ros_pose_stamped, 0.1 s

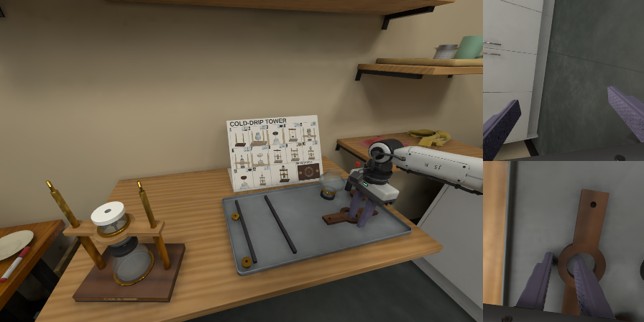R 397 -578 899, 0 0 -100, 98 -19 0, 31. L -319 -28 601, -19 -84 -50, -20 54 -82, 128. Base. Head -24 30. Camera 152 -37 1382, 79 -36 -50, -41 -91 0
right_pose: {position: {x: 0.3970, y: -0.5782, z: 0.8989}, orientation: {x: -0.770, y: -0.638, z: 0.002, w: 0.001}}
right_gripper: {position: 0.0310}
left_pose: {position: {x: -0.3191, y: -0.0277, z: 0.6015}, orientation: {x: 0.042, y: -0.866, z: 0.479, w: 0.135}}
left_gripper: {position: 0.1280}
base: {forward: 0.0000, left: 0.0000, turn_left: 0.000}
head: {pan: -0.425, tilt: 0.520}

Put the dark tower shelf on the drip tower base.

right_pose: {position: {x: 0.3970, y: -0.5781, z: 0.8990}, orientation: {x: -0.770, y: -0.638, z: 0.002, w: 0.000}}
right_gripper: {position: 0.0000}
head: {pan: -0.423, tilt: 0.521}
